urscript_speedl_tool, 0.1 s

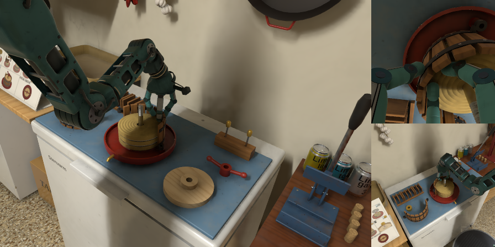R -50 497 818, -3 100 0, -84 -2 -55, 27, tips 0 -22 153, 19 11 152, -19 11 153. Base. Camera 611, 5 54 84, 100 -8 0

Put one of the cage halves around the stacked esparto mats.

speedl(in_tool([-0.003, 0.002, -0.009, 0.09, 0.04, 0.09]), a=5)
rq_move(225)
set_thumb([0.000, 0.011, 0.005])
set_index([-0.011, -0.005, 0.000])
set_middle([0.000, 0.000, 0.000])
set_base([0.000, 0.000, 0.00])
